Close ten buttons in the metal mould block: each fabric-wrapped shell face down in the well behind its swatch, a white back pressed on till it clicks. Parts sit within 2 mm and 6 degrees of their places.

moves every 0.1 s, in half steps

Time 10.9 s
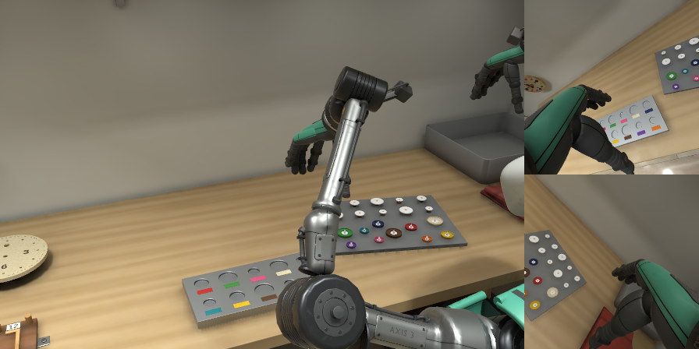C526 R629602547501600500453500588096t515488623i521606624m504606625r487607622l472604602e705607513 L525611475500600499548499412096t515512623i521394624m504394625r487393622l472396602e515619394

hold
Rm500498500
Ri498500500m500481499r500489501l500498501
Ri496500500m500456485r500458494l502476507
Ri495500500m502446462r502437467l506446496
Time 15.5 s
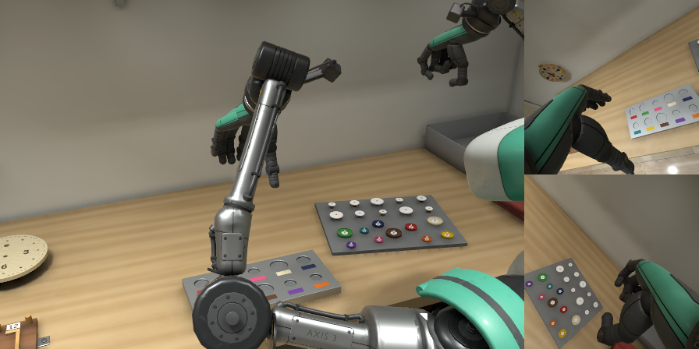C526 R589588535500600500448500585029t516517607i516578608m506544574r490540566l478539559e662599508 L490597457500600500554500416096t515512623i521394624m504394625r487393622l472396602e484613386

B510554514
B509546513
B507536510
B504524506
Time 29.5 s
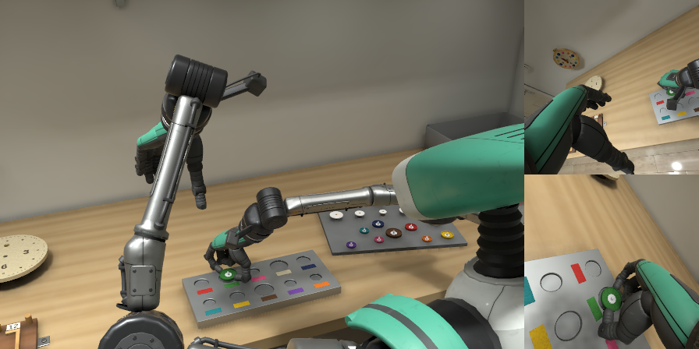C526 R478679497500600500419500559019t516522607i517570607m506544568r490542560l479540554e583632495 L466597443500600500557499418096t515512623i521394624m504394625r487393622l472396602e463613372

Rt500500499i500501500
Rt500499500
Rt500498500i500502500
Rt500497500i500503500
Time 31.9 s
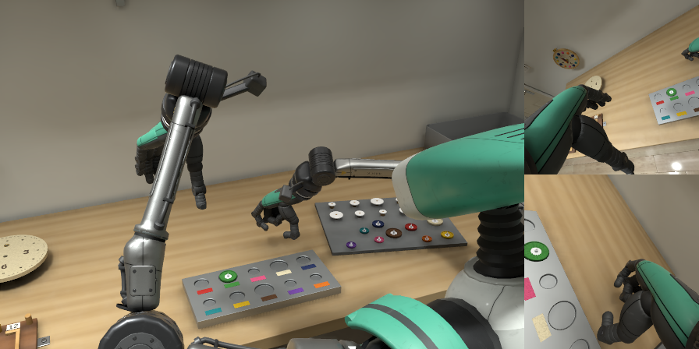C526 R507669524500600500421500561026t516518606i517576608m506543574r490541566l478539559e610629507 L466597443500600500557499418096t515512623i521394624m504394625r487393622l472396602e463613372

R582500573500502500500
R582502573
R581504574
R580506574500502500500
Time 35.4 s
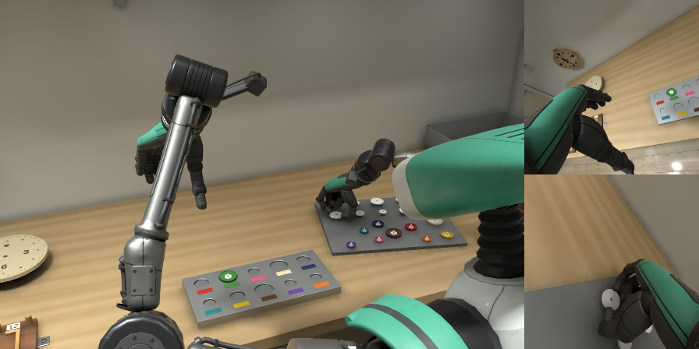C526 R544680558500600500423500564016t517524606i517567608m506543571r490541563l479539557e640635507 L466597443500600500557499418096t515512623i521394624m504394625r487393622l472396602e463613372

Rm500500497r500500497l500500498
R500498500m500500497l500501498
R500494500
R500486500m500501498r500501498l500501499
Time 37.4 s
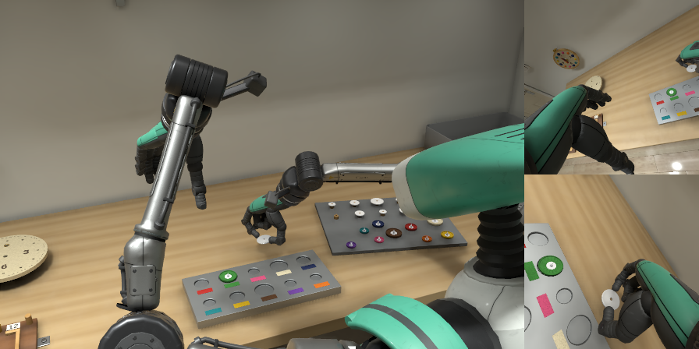C526 R496669514500600500421500561016t517525606i518568608m506544566r490541559l478541554e601628504 L466597443500600499557499418096t515512623i521394624m504394625r487393622l472396602e463613372

R425510430500498500500
R433512437
R446514450
R459516462502498501500
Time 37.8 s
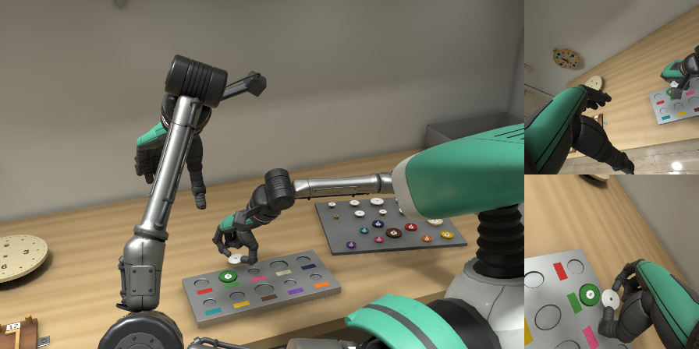C526 R482672500500600500421500561016t517525606i518568608m506544566r490541559l478541554e586628497 L466597443500600500557499418096t515512623i521394624m504394625r487393622l472396602e463613372

R475518476
R487516489
R497508497
hold
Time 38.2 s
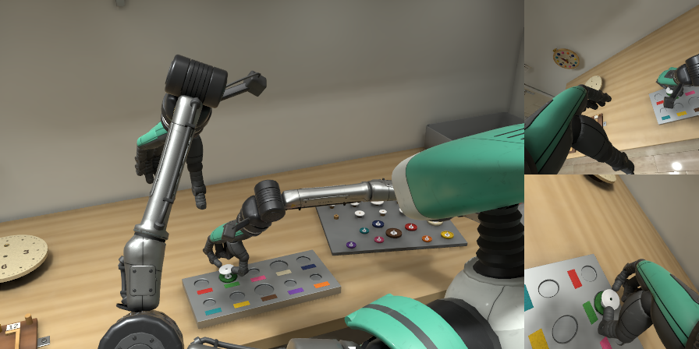C526 R478675497500600500420500560016t517525606i518568608m506544566r490541559l478541554e582630494 L466597443500600500557499418096t515512623i521394624m504394625r487393622l472396602e463613372

hold
hold
R501502498
R503506497
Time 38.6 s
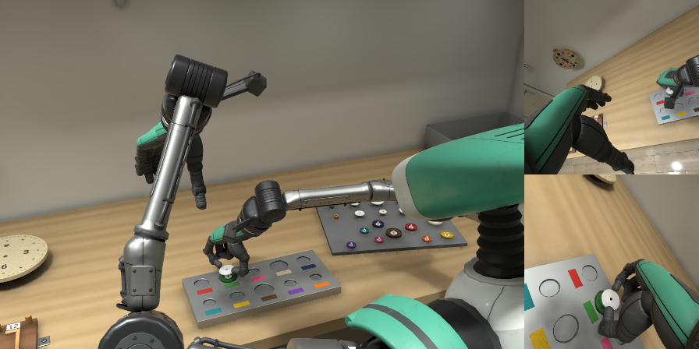C526 R478675497500600500420500560016t517525606i518568608m506544566r490541559l478541554e582630495 L466597443500600500557499418096t515512623i521394624m504394625r487393622l472396602e463613372

R503508497
R503508499
R500508500
R500506500
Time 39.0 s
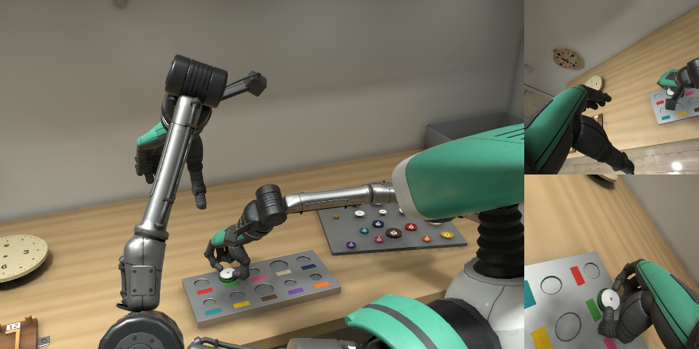C526 R478677497500600500420500560016t517525606i518568608m506544566r490541559l478541554e583631495 L466597443500600500557499418096t515512623i521394624m504394625r487393622l472396602e463613372

R500504500
hold
hold
hold
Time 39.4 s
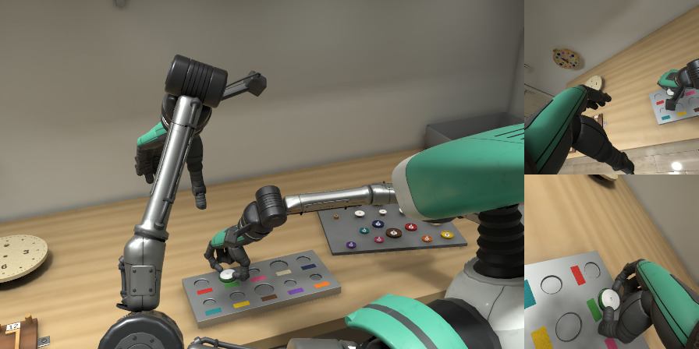C526 R478678497500600500420500560016t517525606i518568608m506544566r490541559l478541554e583631495 L466597443500600500557499418096t515512623i521394624m504394625r487393622l472396602e463613372

Rt500501500i500497499
Rt500500499i500499500
Rt500499500i500501500
Rt500498500i500502500
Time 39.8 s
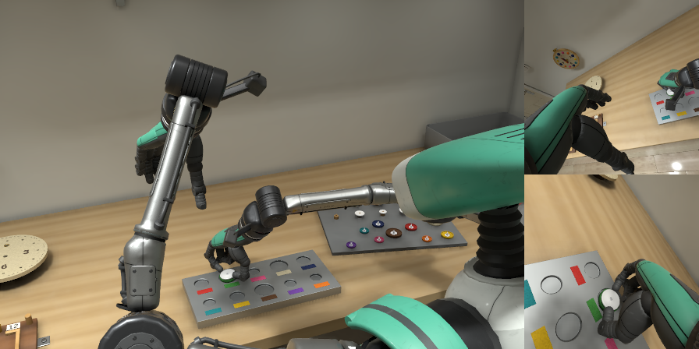C526 R478678497500600500420500560017t517524606i517568608m506544566r490541559l478541554e583631495 L466597443500600500557499418096t515512623i521394624m504394625r487393622l472396602e463613372

Rt500497501i500503500
Rt499497500i499504499m500499503r500500502l500500502
Rm500499505r500500503l501498503
Rm500500506r500500504
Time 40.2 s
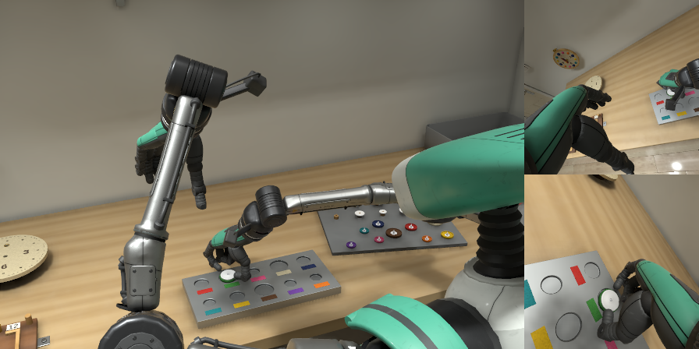C526 R478678497500600500420500560022t517521606i517572608m506543570r490541562l479539556e583631495 L466597443500600500557499418096t515512623i521394624m504394625r487393622l472396602e463613372

R500498500t500502500i500498500m500500505r500499505l501499504
R500494500t500506499i501493498m500500501r500499502l500500502
R500492500t501505500i501496500m500500502r500499502l500500502
Rt501508501i500496501m500500501
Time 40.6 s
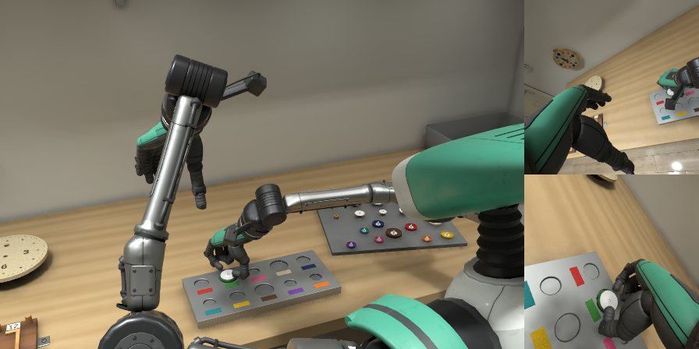C526 R478677497500600500420500560015t517525606i517567607m506543573r490540565l479539559e583630495 L466597443500600500557499418096t515512623i521394624m504394625r487393622l472396602e463613372

Rt501507501i500496501r500500501
R500498500t500501500i500495500
R500502500t500500499
R500510500t500500499i500497500
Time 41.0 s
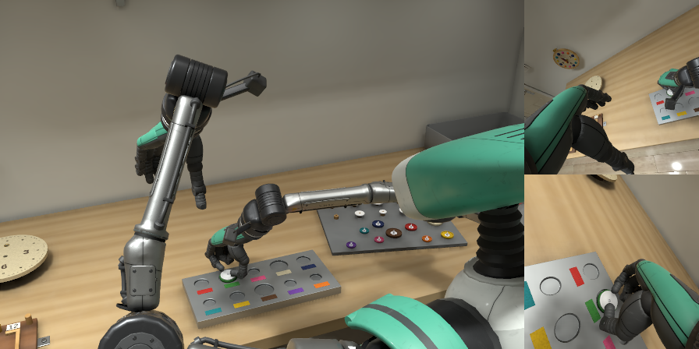C526 R478677497500600500420500560009t517530606i518563608m506543574r490540566l479539560e583630495 L466597443500600500557499418096t515512623i521394624m504394625r487393622l472396602e463613372

R503518499t500503500
R503522499t500505498i501493497m500500499r500500499l500501499
R502530501498500499500t501511495i502488494m500500497r500500497l501500497
R500538500t502512495i503487494m500500497l501500497
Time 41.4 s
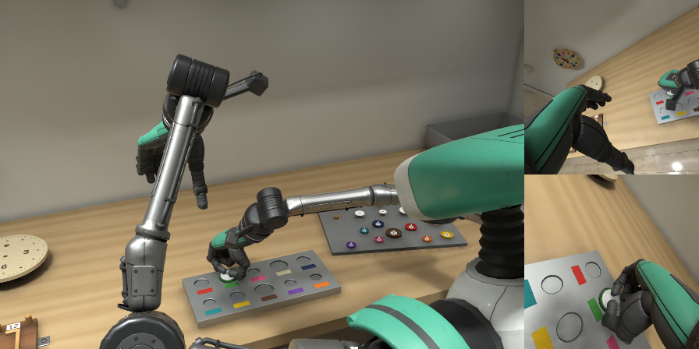C526 R478679497499600500420499560000t517537601i520554602m506543572r490540564l479539558e583631495 L467597442500600500557500418096t515512623i521394624m504394625r487393622l472396602e463613372

R499540502t502508498i501493498m500500497r500500497l501500497
R501540503t501501503i499500504m500500497r500500497l501501497
R501542503t500497505i498503506m500500497r500500497
Rt500493506i498507507m500500497r500500497l500500498
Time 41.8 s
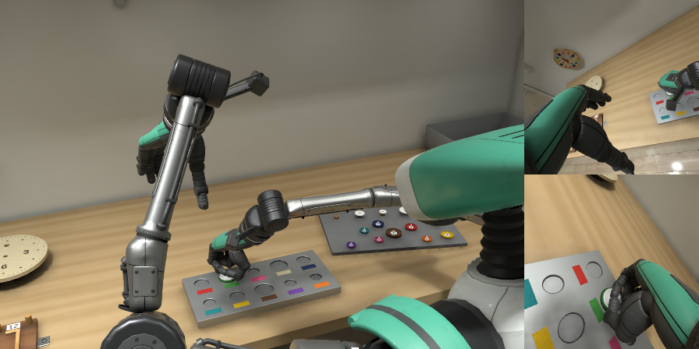C526 R478680496498600500420498560000t517539600i520552601m506544568r490540560l479540554e583632495 L467597442500600500557500418096t515512623i521394624m504394625r487393622l472396602e463613371

Rm500501498r500501499l499501499
Rm500500501r500501501l500500501
Rt500494506m500500503r500501503l500500503
R504534501i498507506m500499503l501499502
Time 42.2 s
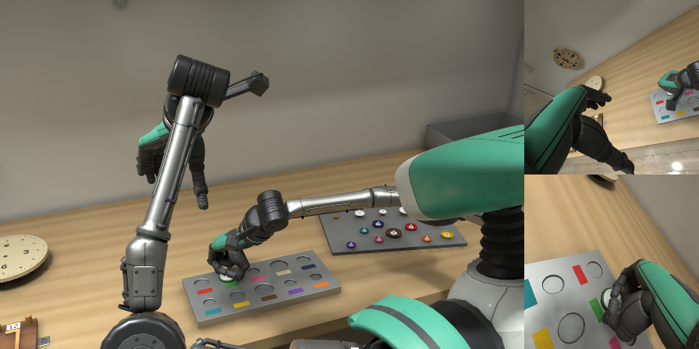C526 R478680496498600500420498560000t517538600i520552600m506544569r491541562l479540556e583632495 L467597442500600500557500418096t515512623i521394624m504394625r487393622l472396602e463613371

R503522503t500492506i498510507m500499503r500500502l500500502
R503510503t500491506i497512507m500499503r499500502l500499502
R503496503t500490506i497512507m500501503l500499503
R502486501t500489505i497514506m500500502r500500502l500500502
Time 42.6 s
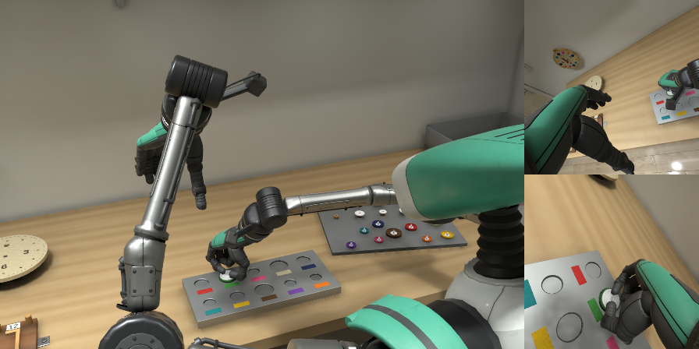C526 R478678497500600500420500560007t517531605i518562606m506543573r490541564l479539558e583631495 L466597443500600500557499418096t515512623i521394624m504394625r487393622l472396602e463613372

R502478501t500487504i498515504m500501502r500500502l500500502
R509472503t500493501
R524468509t500498500i500502500
R545472516t500502499i500497499
